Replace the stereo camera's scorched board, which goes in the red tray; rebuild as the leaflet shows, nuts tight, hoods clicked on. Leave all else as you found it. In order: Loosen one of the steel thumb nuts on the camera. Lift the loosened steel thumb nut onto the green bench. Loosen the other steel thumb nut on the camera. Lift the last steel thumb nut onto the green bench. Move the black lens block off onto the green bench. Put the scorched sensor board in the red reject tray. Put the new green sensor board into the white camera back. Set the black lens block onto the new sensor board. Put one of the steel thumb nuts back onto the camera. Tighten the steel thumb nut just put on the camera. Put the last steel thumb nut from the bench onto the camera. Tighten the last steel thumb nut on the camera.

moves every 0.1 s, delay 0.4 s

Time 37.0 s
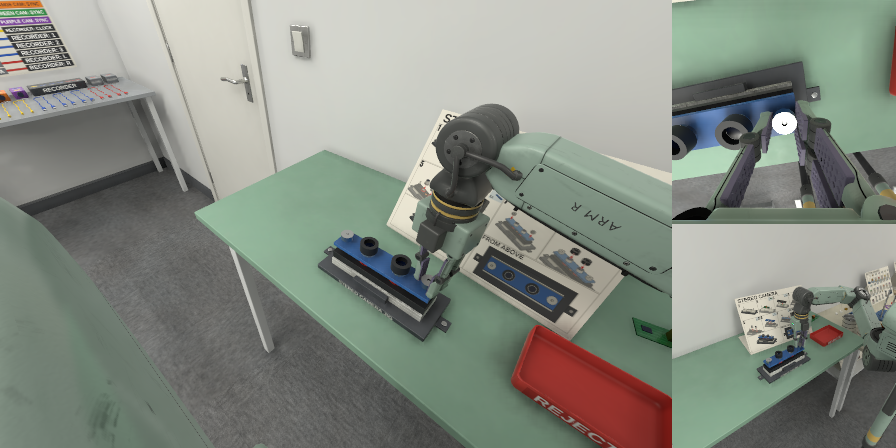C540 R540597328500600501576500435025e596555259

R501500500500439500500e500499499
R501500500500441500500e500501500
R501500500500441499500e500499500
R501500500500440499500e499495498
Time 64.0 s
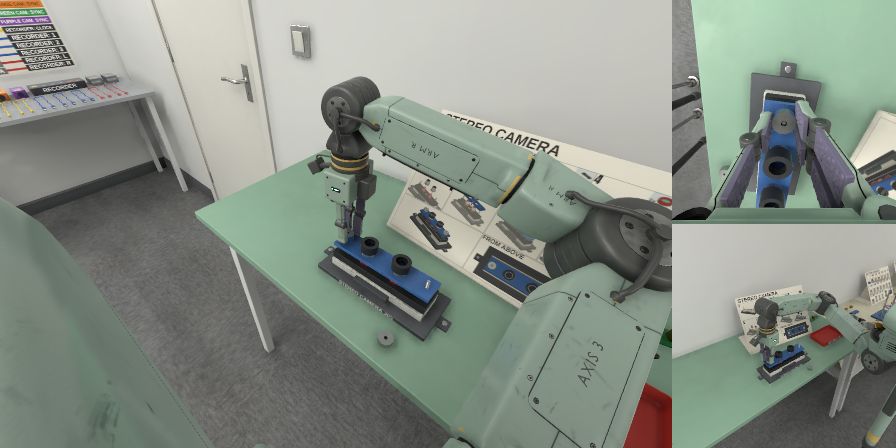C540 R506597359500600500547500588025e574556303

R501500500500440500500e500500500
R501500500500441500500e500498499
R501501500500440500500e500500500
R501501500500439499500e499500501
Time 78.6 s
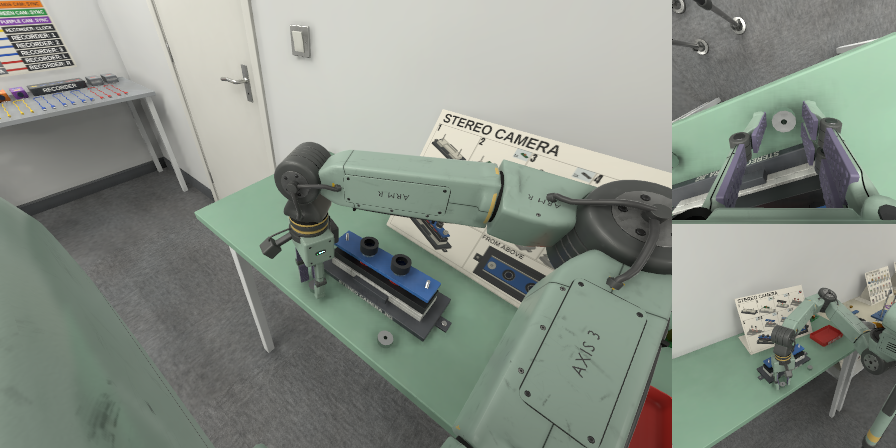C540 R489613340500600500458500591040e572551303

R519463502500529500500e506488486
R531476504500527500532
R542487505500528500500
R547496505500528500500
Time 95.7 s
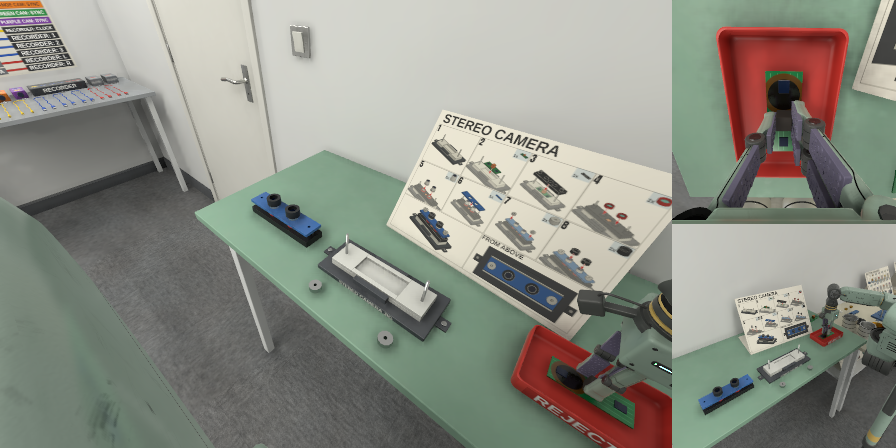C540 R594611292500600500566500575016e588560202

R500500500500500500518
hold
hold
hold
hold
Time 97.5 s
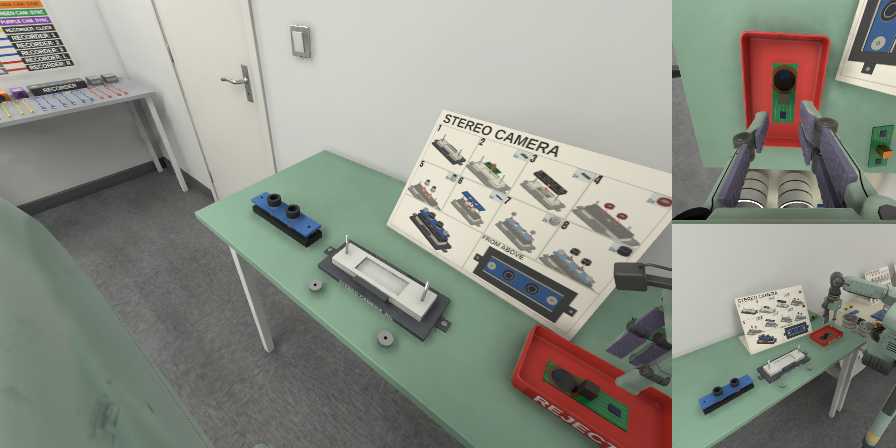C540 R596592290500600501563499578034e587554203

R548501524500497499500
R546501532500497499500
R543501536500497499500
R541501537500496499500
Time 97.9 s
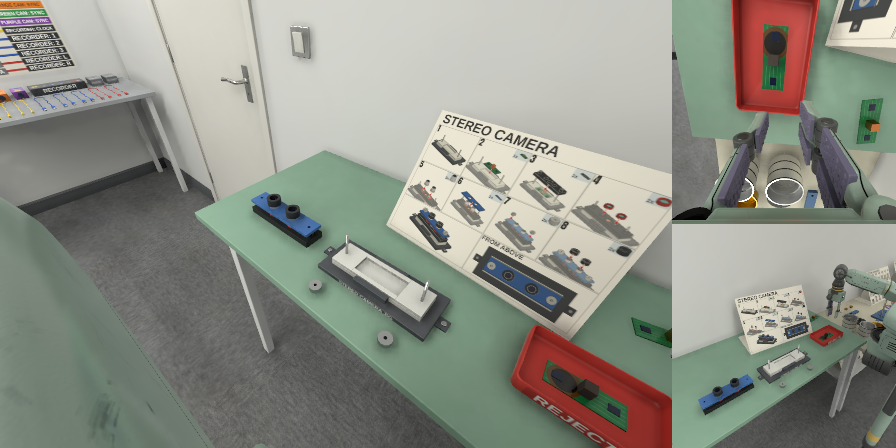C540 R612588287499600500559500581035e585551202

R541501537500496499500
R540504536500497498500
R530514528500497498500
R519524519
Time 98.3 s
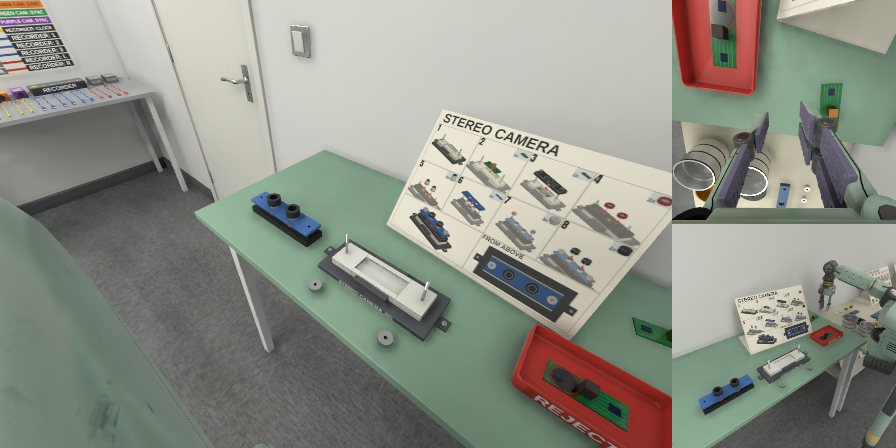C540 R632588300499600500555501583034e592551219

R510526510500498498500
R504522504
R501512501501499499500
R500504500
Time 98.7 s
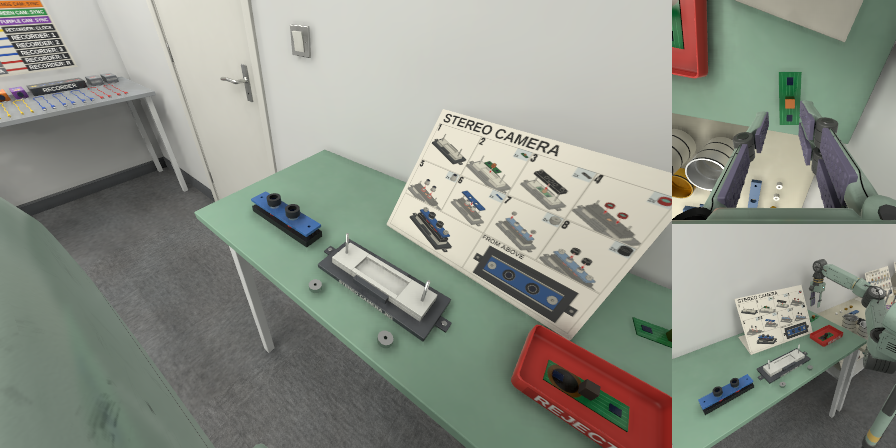C540 R647592313499600500551501586035e597553240

hold
hold
R500508499500501500500
R500516498
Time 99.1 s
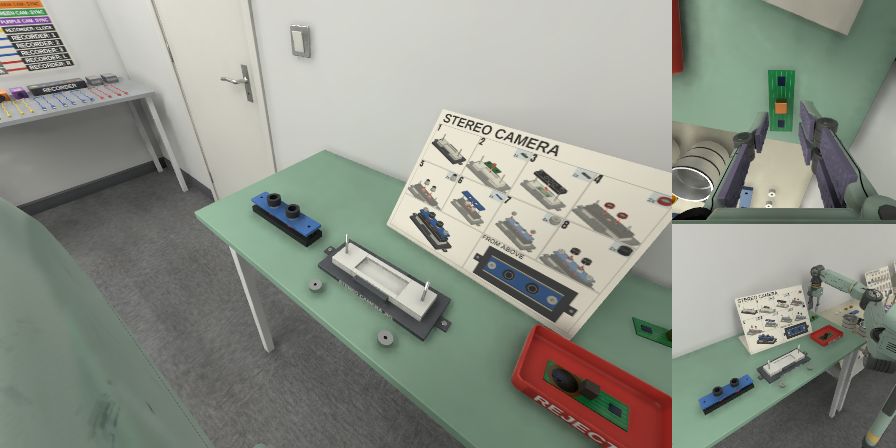C540 R648600314500600500550500587035e598558242

R501526497
R501530497500501500500
R500525498
R500515499
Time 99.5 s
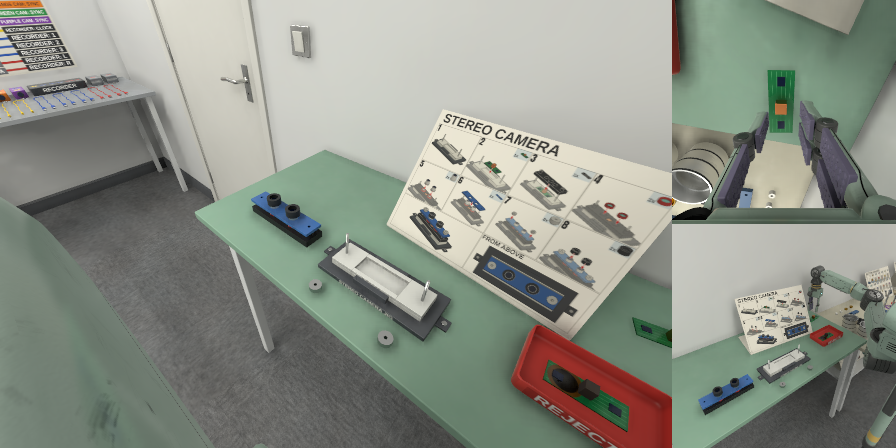C540 R649602314500600500550500586035e598558241

R500506500
hold
R500500500500500500478
hold
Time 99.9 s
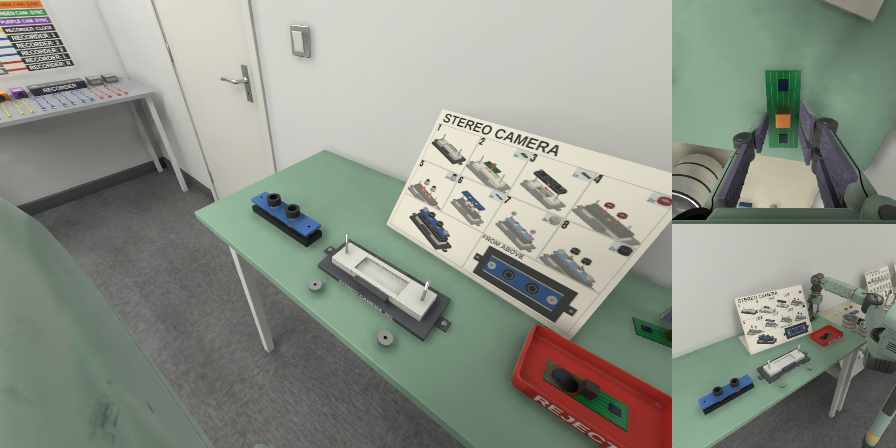C540 R649613313500600500551500586034e599564238

hold
hold
hold
hold
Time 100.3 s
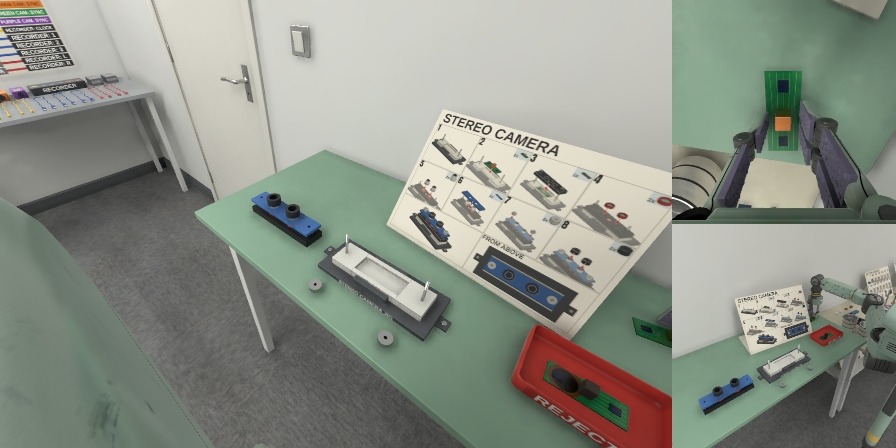C540 R649613313500600500551500586033e600564238

hold
hold
hold
hold
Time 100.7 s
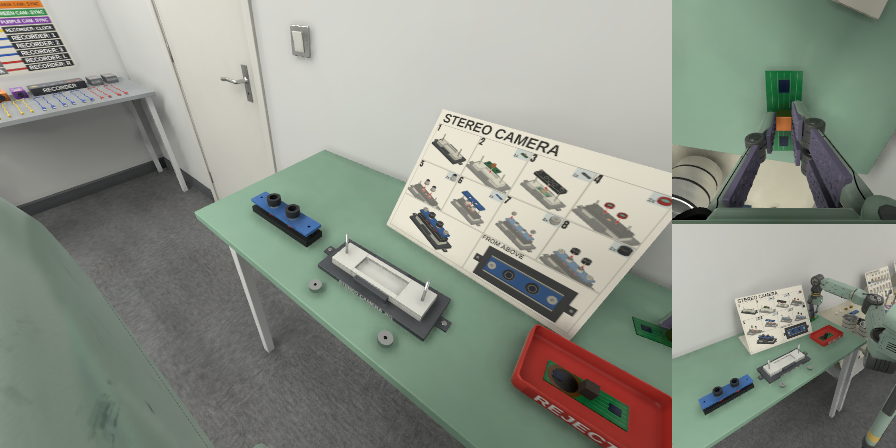C540 R649613313500600500551500586017e600564238

R500491500
R500480500
R500464500500501500500
R499454500500502500500
R497451498
R493456494500502500500
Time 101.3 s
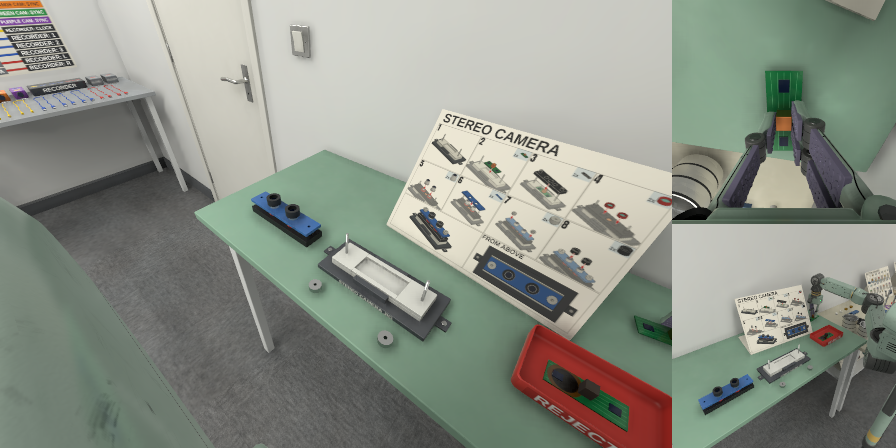C540 R649611313500600500551500586016e599564238

R481471484
R470486474499502500500
R462495467
R459499465500502501500
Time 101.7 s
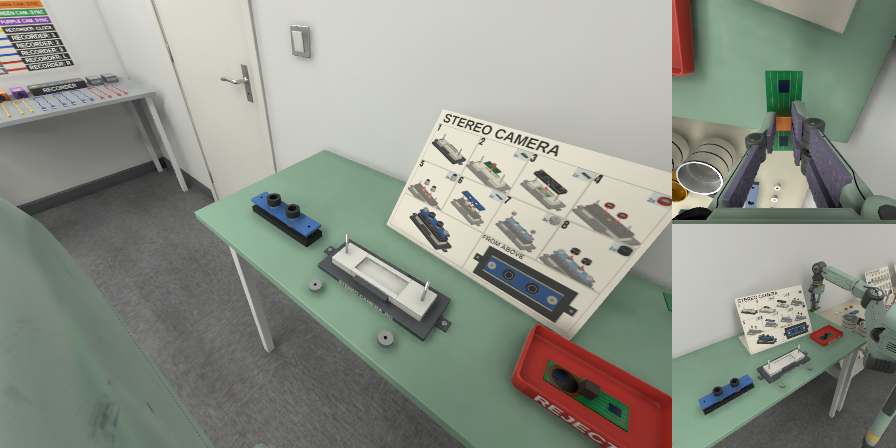C540 R648592312500600500553500585016e597555241

R457501465
R455501466500502502500
R452501472500502502500
R449501480500502502500
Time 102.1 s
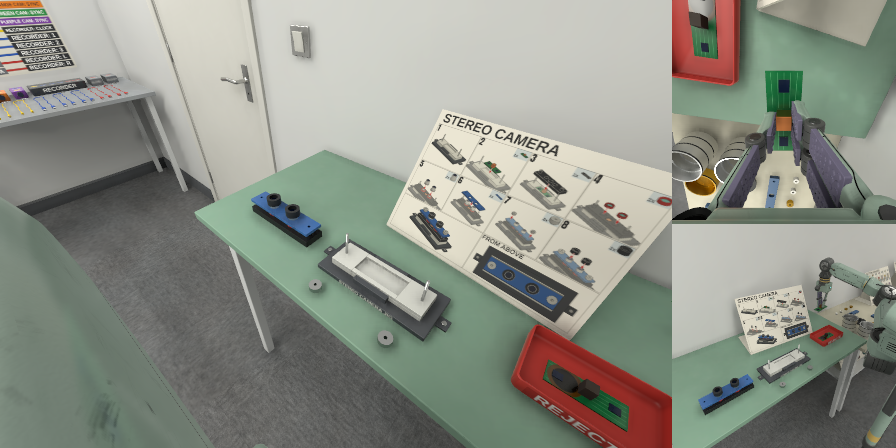C540 R634586301502600500555499583016e594550227

R447501493
R445500506500502501500
R447500519e497485507
R450501527500502501500e503485519
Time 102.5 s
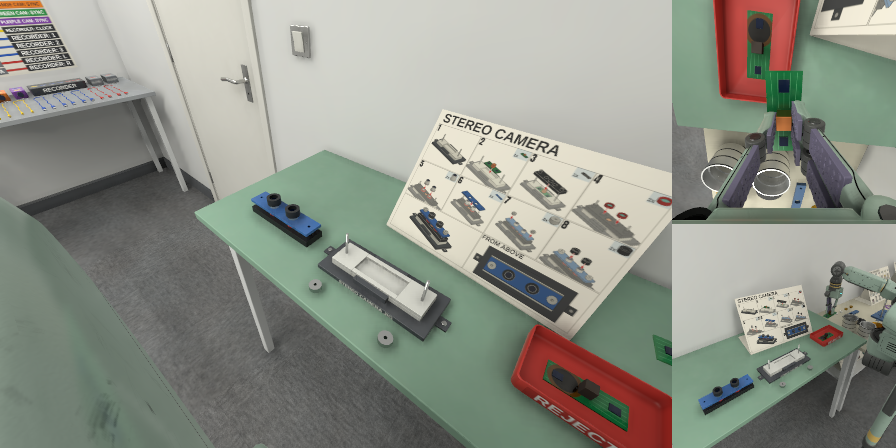C540 R614586288501600500557499582016e587549207

R454501532500502501500e514498529
R454500535500502501500e515498534
R456500534500502501500e510492537
R455500534501502501500e513499542
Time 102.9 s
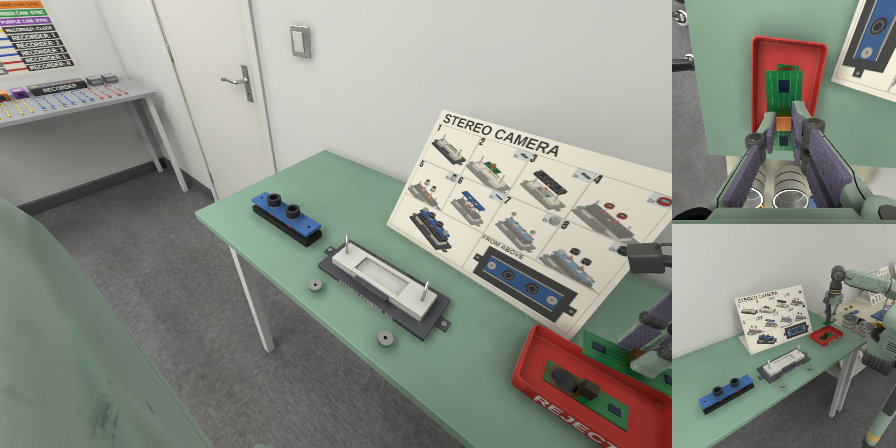C540 R589586293501600500560500580016e584544205

R456500534e512500546
R455500535501502500500e511502552
R455500534500502500500e507500554
R455500535500502501500e505504557
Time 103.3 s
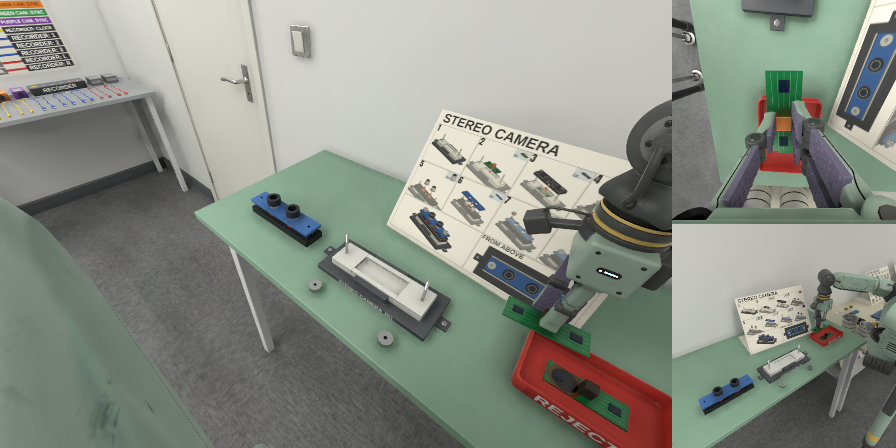C540 R570586308500600500562500578016e590543222

R455500535e498499556
R455500535501502500500e493499556
R455500534501502500500e490501556
R457502533e486500552
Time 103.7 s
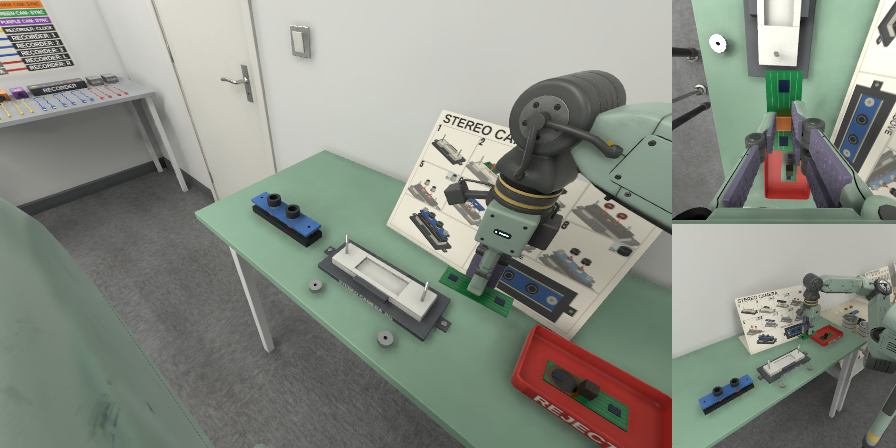C540 R553586321501600499564500577016e592543239

R464508527501501500500e489509546
R472517521501501500500e493516537
R485530512e500518520
R495537504
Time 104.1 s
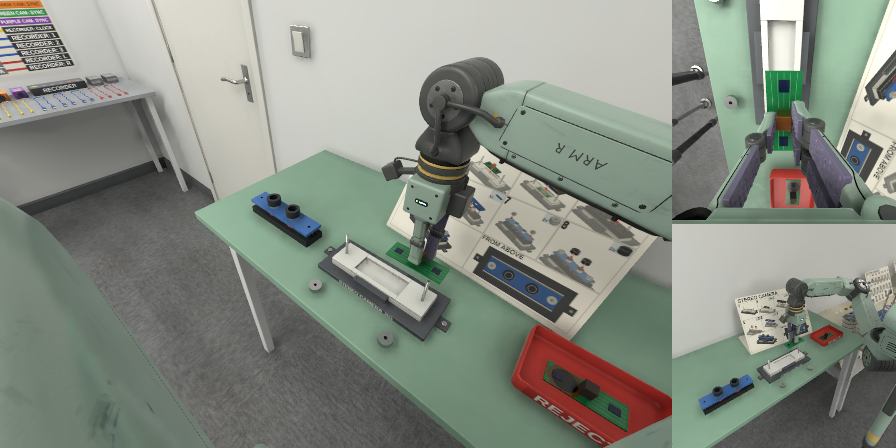C540 R533586336500600499566500575016e590542265

R500532501
R501520500
R501510499
hold
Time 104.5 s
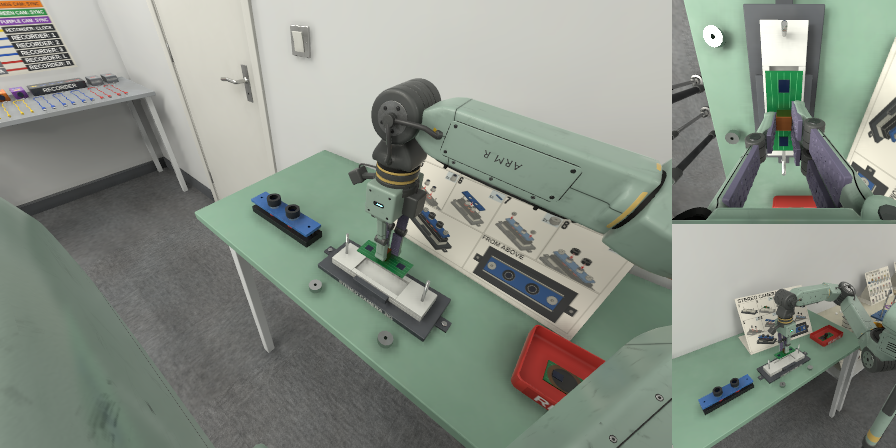C540 R523596344501600500567500574016e586547281

R500500500
hold
hold
R500501500
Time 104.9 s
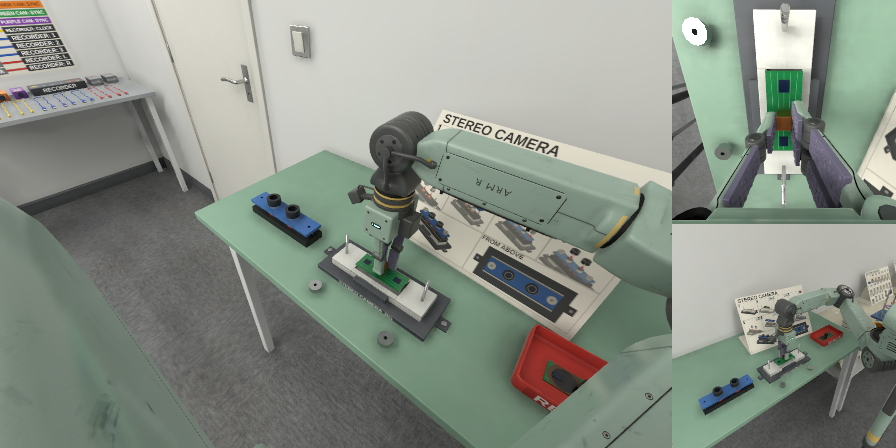C540 R523604344500600500567500574016e588552281

R500502500
R500504500
R500505500
R500505500
R500504500
R500504500
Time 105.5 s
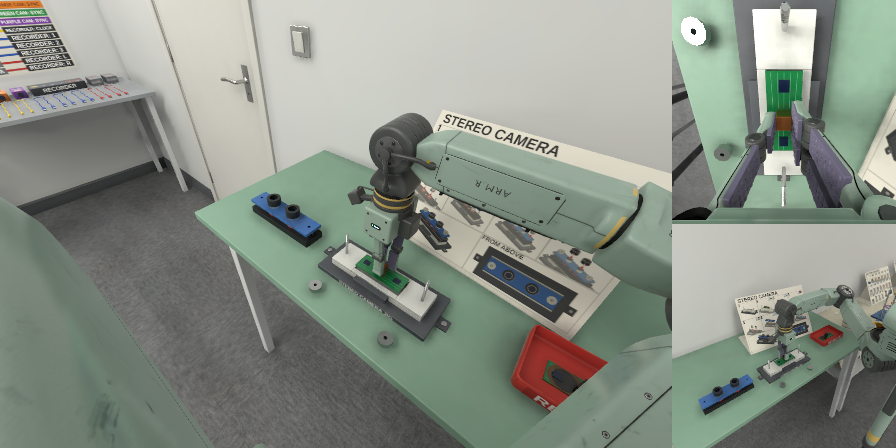C540 R523605344500600500567500574016e588552281

R500505500
R500505500
R500504500
R500502500
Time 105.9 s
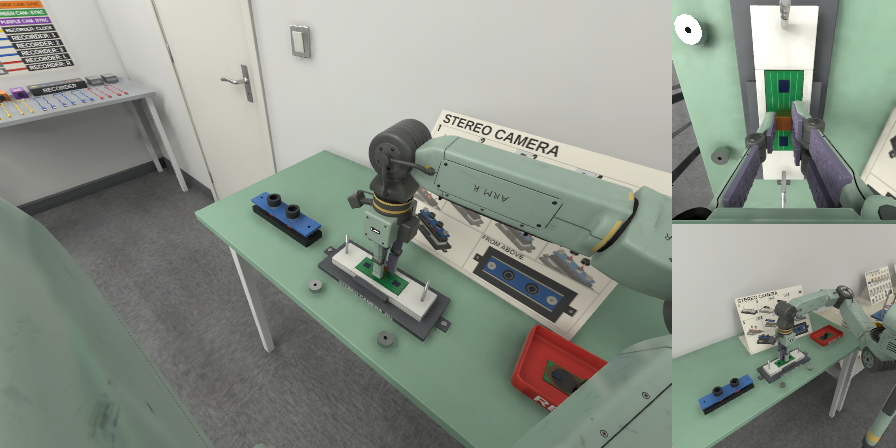C540 R523607344500600500567500574016e588553281

R500500500
hold
hold
hold
hold
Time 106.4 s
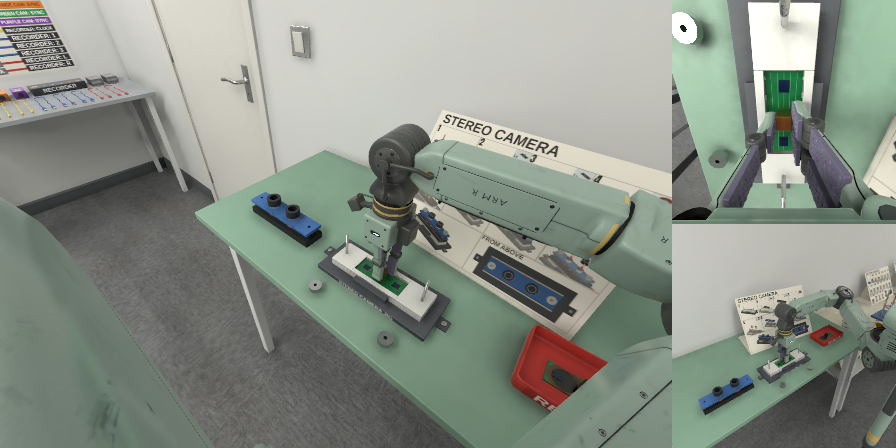C540 R523608344500600500567500574016e588553281

hold
R500500500500500500515
hold
hold
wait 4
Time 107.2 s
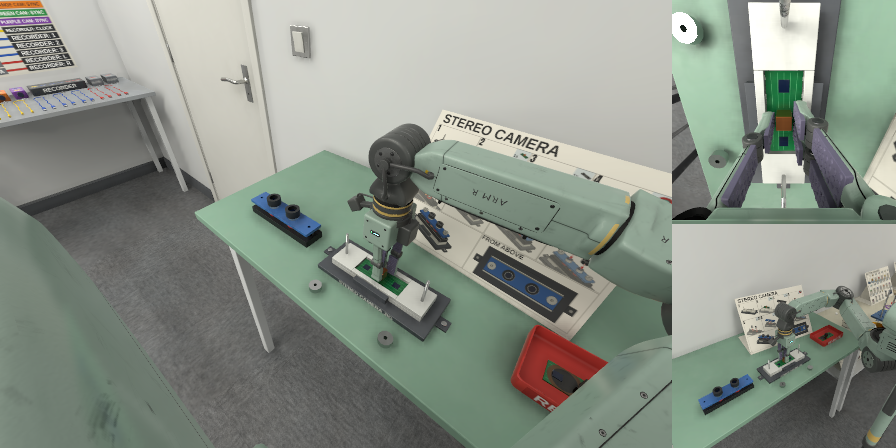C540 R523608344500600500567500574028e588553281

hold
R500492500
R500482500
R498468502
R495459505
R485463512
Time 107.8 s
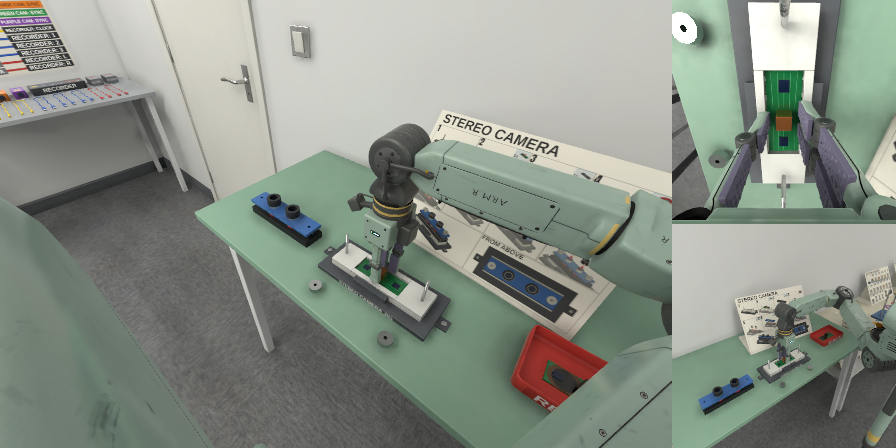C540 R523608344500600500567500574032e588553281

R476473521500500500540
R468487529
R461496534
R460500535
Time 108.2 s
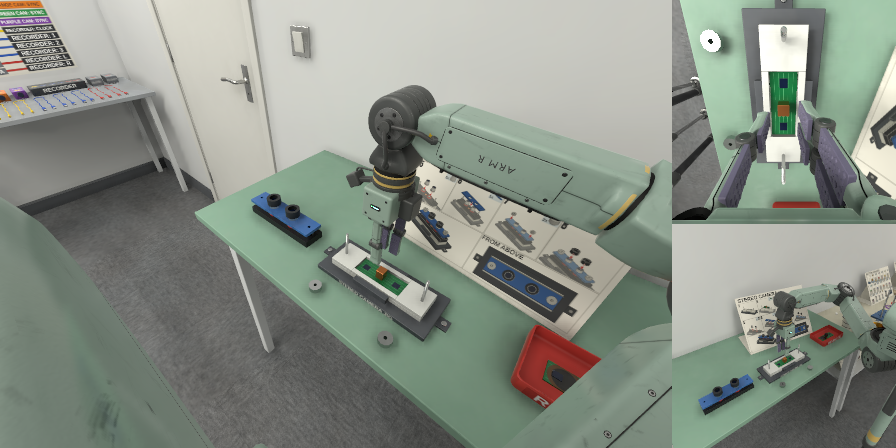C540 R521593345500600500567500574032e586548282

R459500536
R460501536
R460501535
R460501536
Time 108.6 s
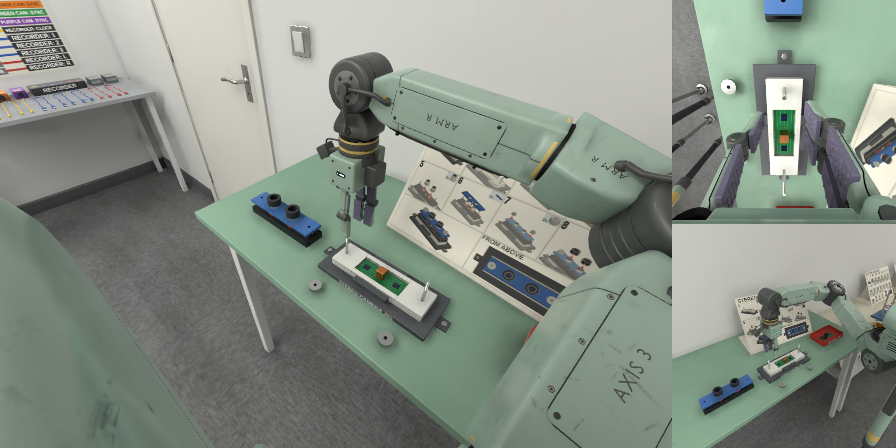C540 R507588358500600499567500574048e574543295

R459501536
R460501535
R462502534501499500500
R466505530
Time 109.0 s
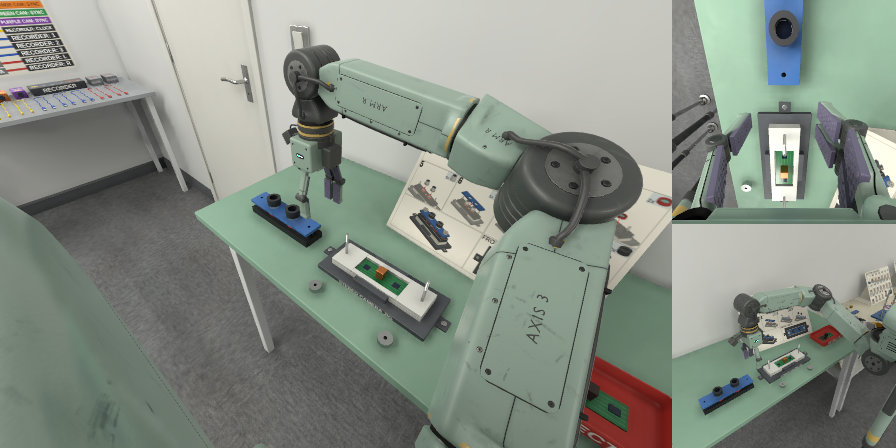C540 R489588374500600499567500574072e556542311

R475508523
R486512513
R495516506
R500511502
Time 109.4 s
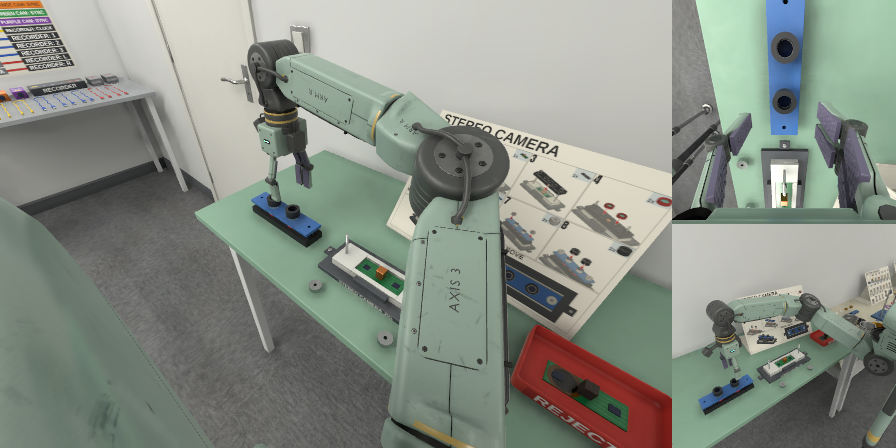C540 R472588388500600499566501575072e535545323

hold
hold
hold
R500507500
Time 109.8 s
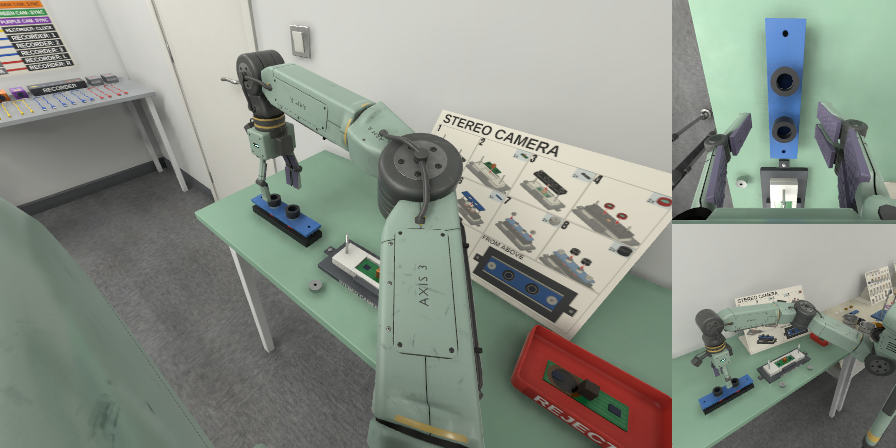C540 R467594393500600500566500575072e525549327

R499516500
R500528500
R500536500
R500537500
R500532500
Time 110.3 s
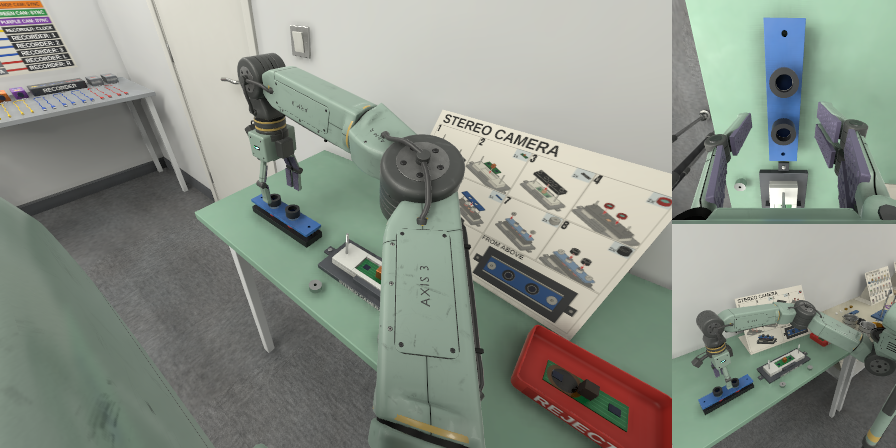C540 R467595393500600500566500575072e526550327

R500522500
R500512500
R500505500
hold
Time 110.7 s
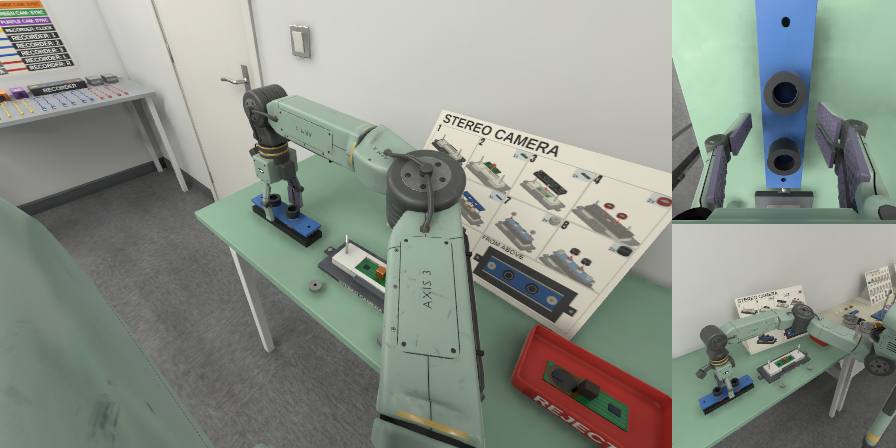C540 R467609393500600500566500575072e529556329

R500500500500501500475
hold
hold
hold
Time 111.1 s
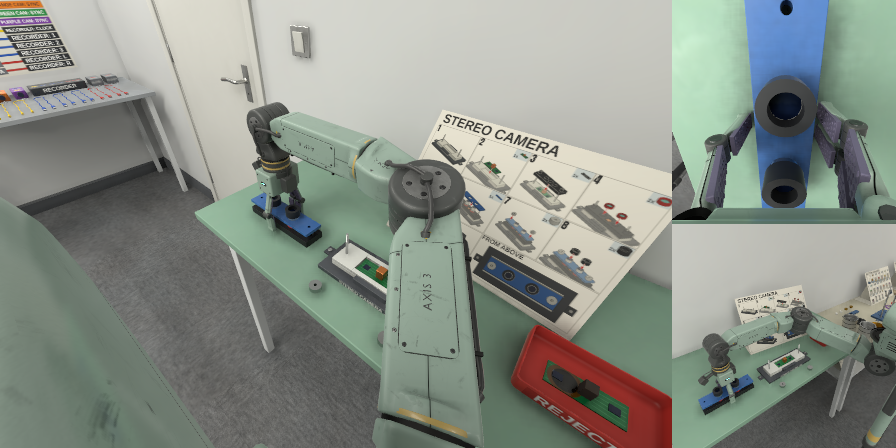C540 R467616393500600500566500575072e530559329

hold
hold
hold
R500500500500499500492
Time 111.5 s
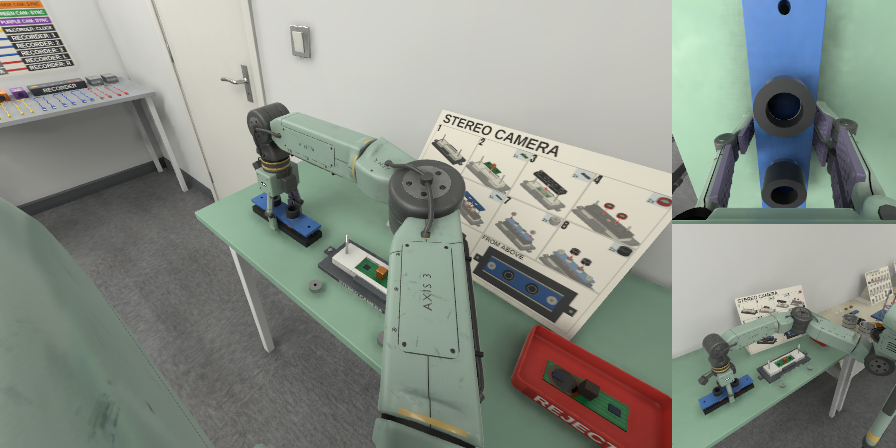C540 R467616393500600500567500574056e530559329

hold
hold
hold
hold
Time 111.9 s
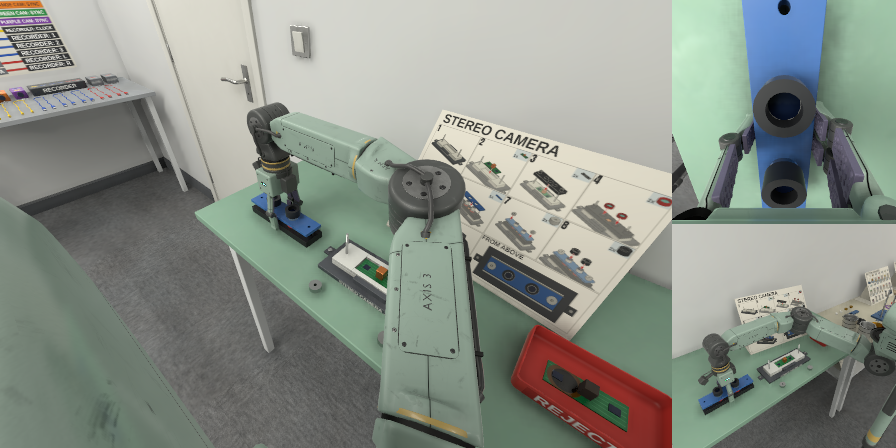C540 R467616393500600500567500574054e530559329

R500495500
R500488500
R500476500
R500466499
R500458500
R500455499
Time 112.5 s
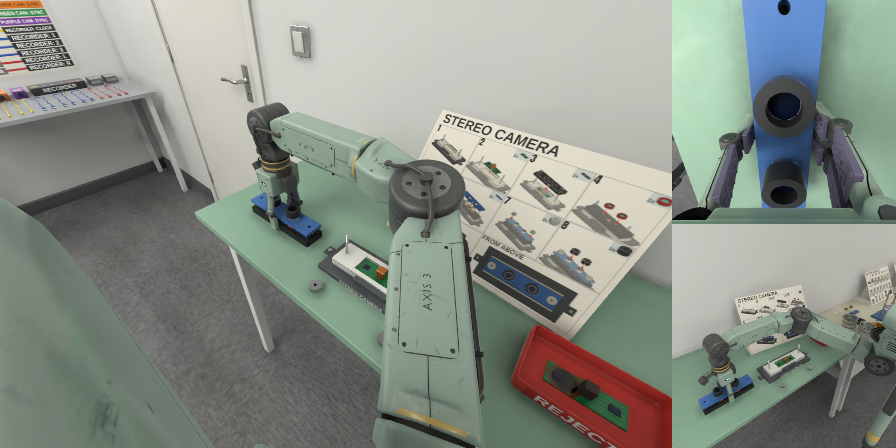C540 R467616393500600500566500575054e530559329

R504458496
R509466492
R518477485
R525488478
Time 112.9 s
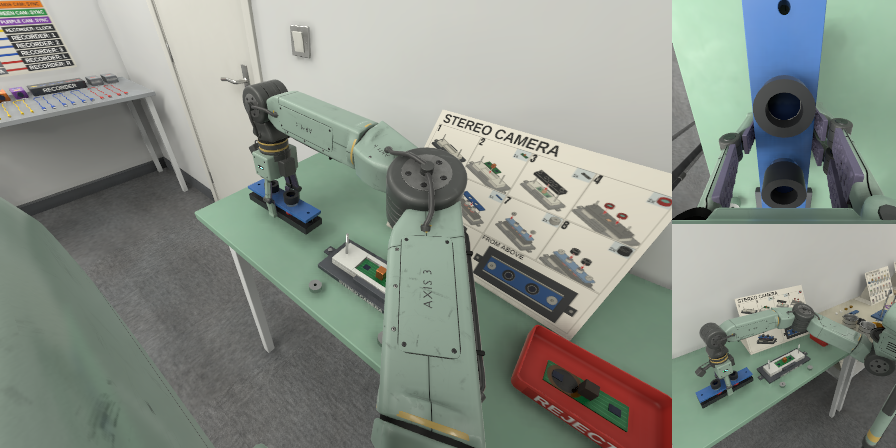C540 R467603393500600500566500575054e528553328

R533494472
R538496467
R539497466
R539498465499501500500
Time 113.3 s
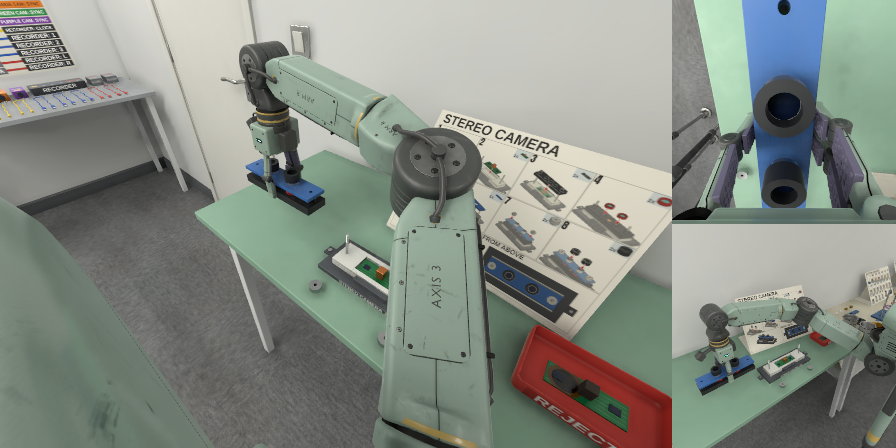C540 R471589390500600500566500575054e531546324

R539498465
R539498465e543512474
R540498465e541516474
R539498467
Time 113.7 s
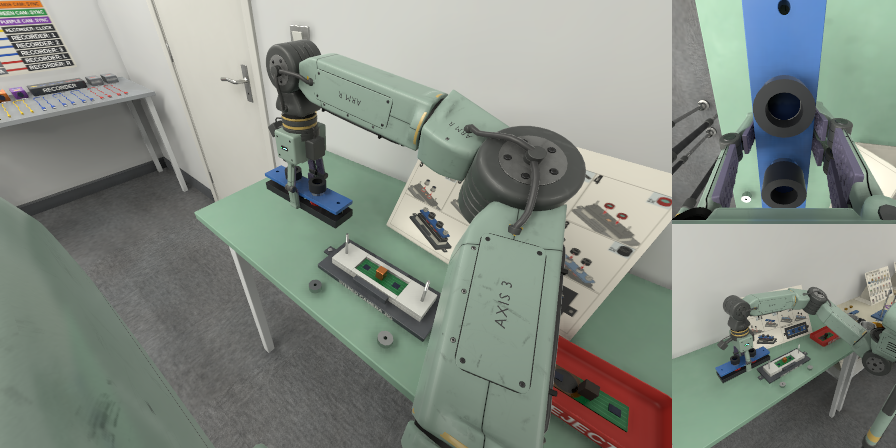C540 R486587376500600501566499575054e551543315

R538498467
R536498467
R529498474
R523499480
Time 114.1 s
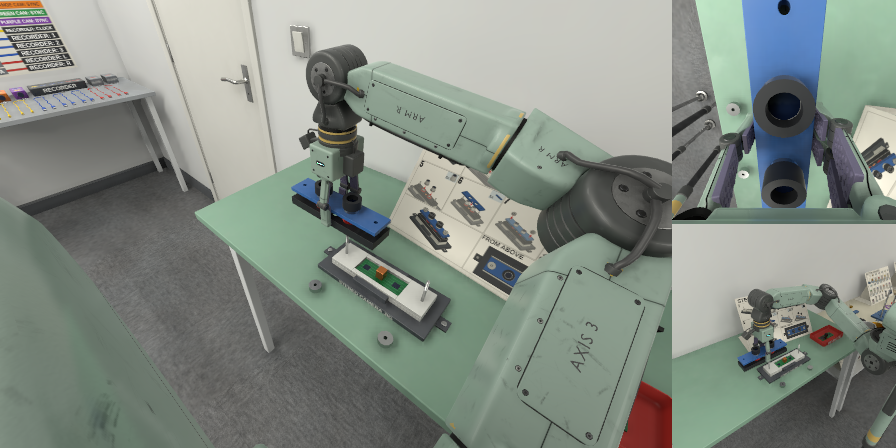C540 R503587361500600501567499574054e569546303

R516504486e511500481
R510508491e508499485
R505509496e505502493
R502508498e503504498
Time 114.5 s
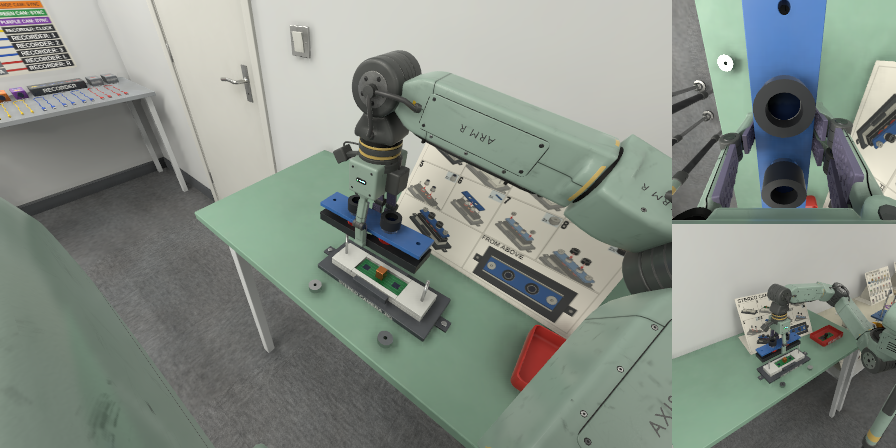C540 R519587347500600501567499574054e584548286

R500505500e501501499
hold
hold
hold
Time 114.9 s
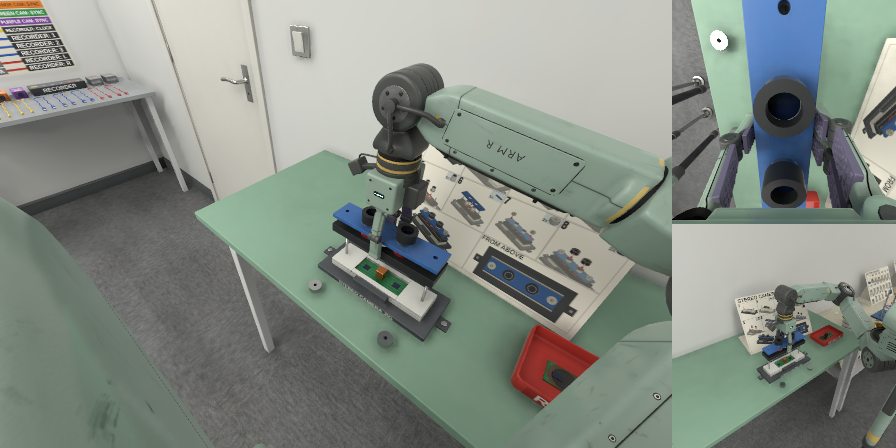C540 R523590344500600500567500574054e586548282

R500499499
R500500499
R500502499
R500503500
R500503500
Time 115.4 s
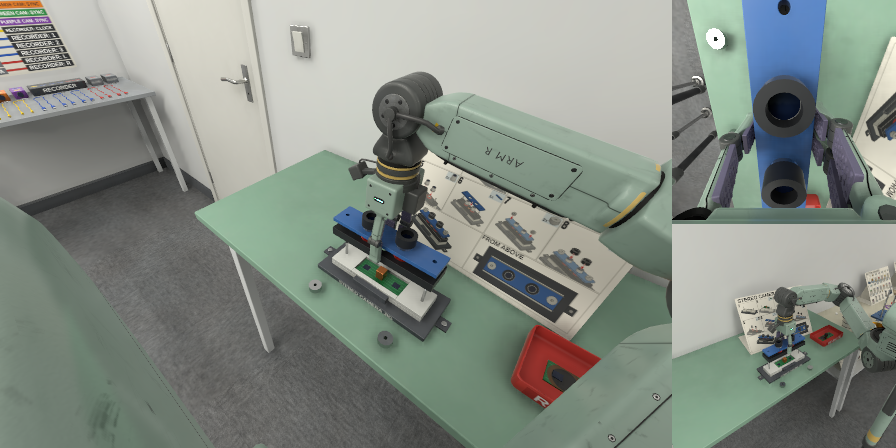C540 R523592344500600500567500574054e586548282

R500503500
R500504500
R500504500
R500503500
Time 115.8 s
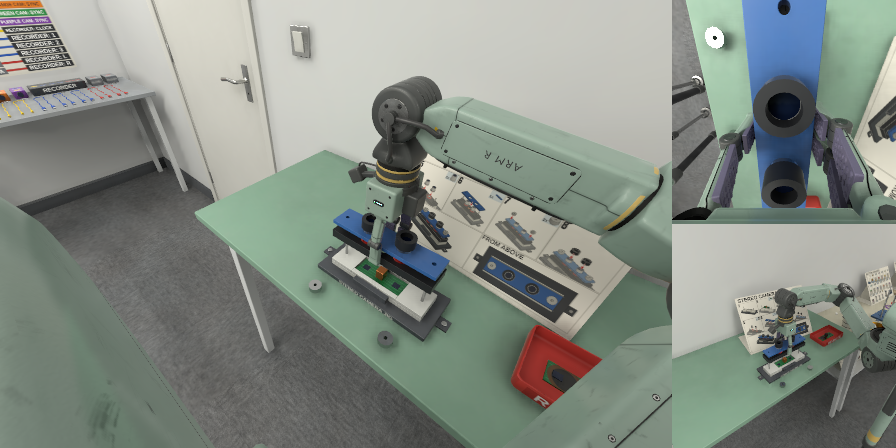C540 R523593344500600500567500574054e586549281

R500503500
R500503499
R500503499
R500503500
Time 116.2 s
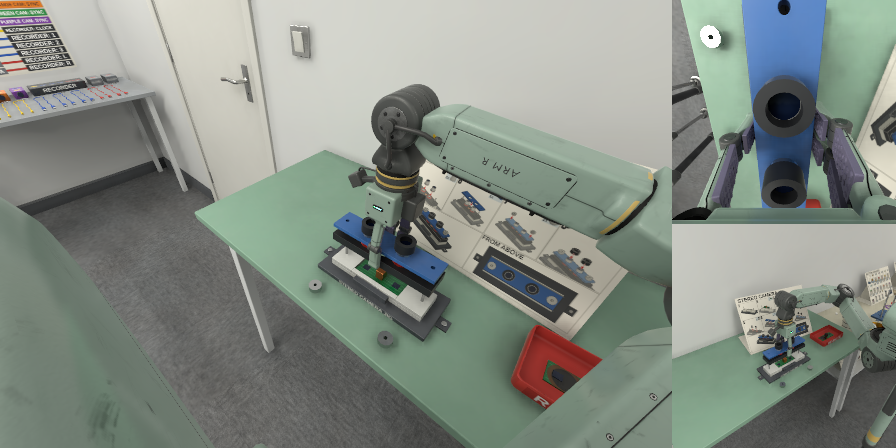C540 R523596344500600500567500574054e587550282

R500504500
R500504500
R500503500
R500503500
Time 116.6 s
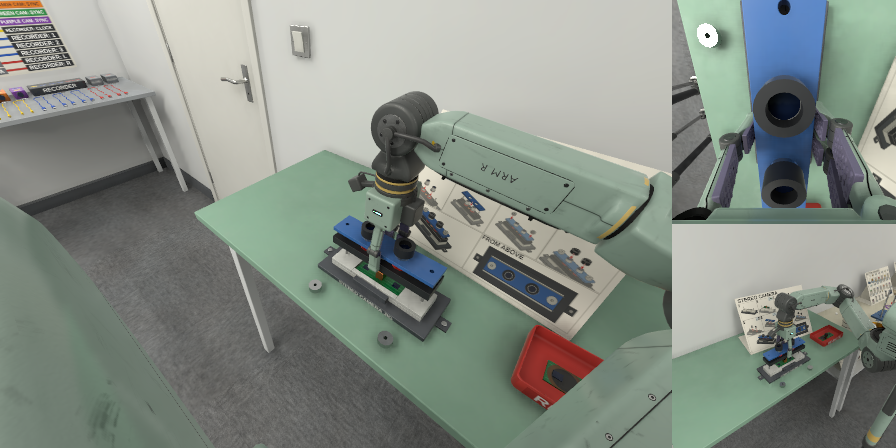C540 R523598343500600500567500574054e587551282

R499504500
R499504500
R500503499
R500503499
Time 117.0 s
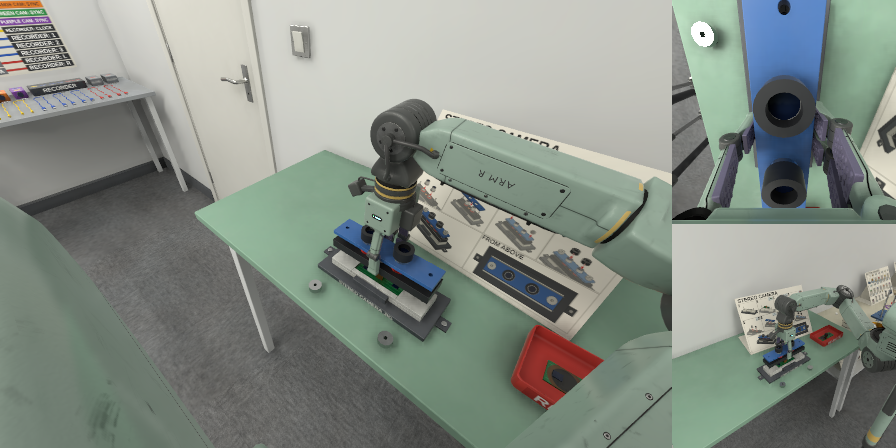C540 R523600344500600500567500574054e587552282

R500504500
R500504500
R500503500
R500503500
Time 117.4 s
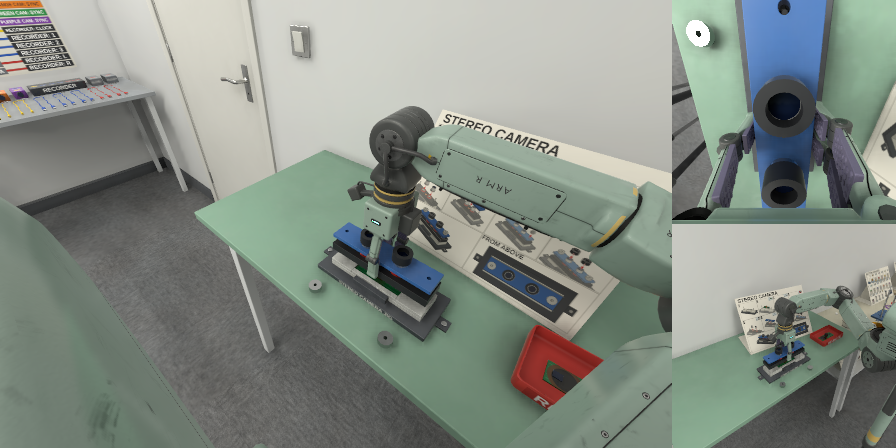C540 R523603344500600500567500574054e588553282

R500503500
R500503500
R500503500
R500504500
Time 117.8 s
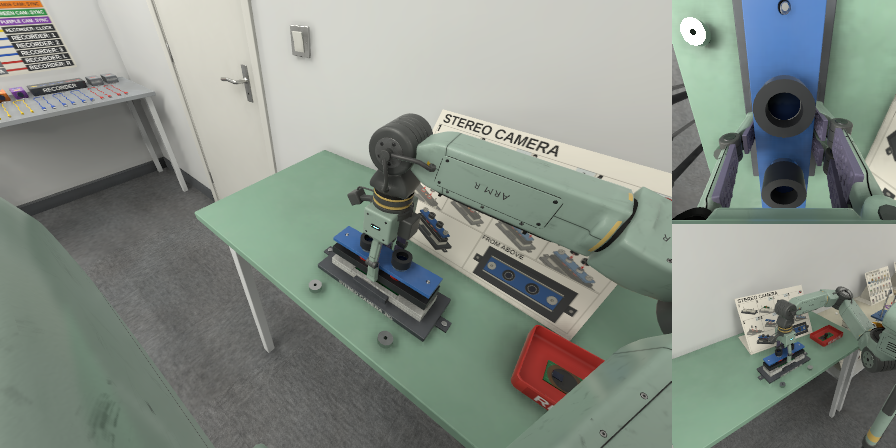C540 R523605344500600500567500574054e588554282

R500504499
R500502499
hold
hold
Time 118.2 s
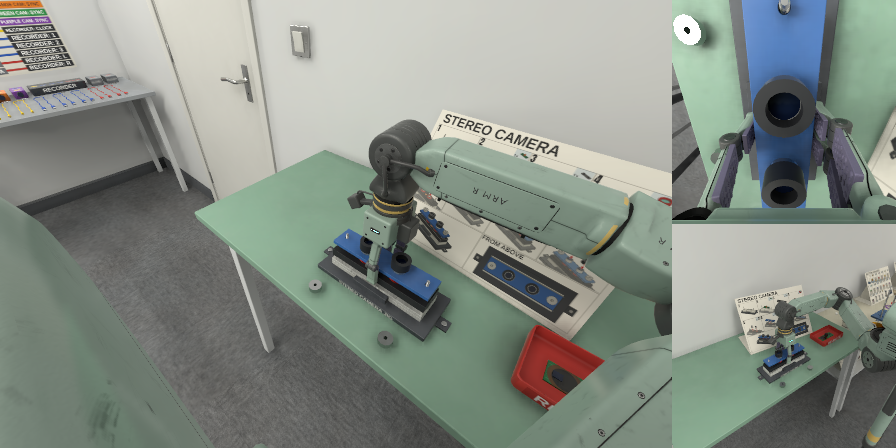C540 R523607344500600500567500574054e588555282

R500498500
hold
hold
hold
R500500500500500500518
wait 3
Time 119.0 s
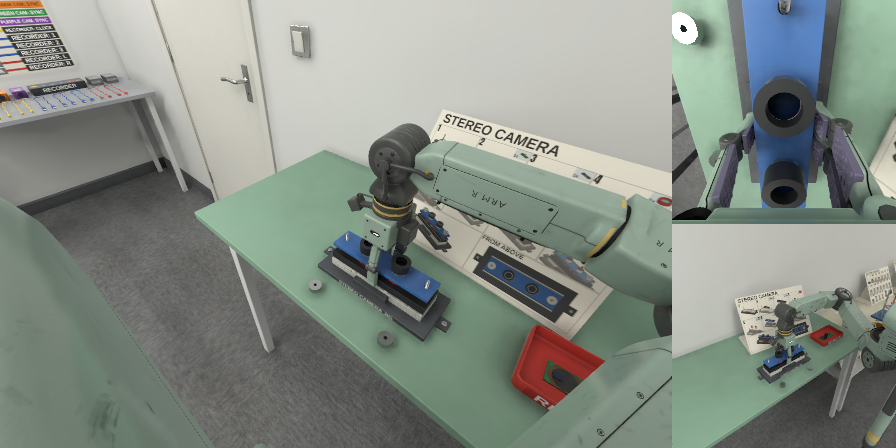C540 R523608344500600500567500574054e589556282

hold
hold
hold
hold
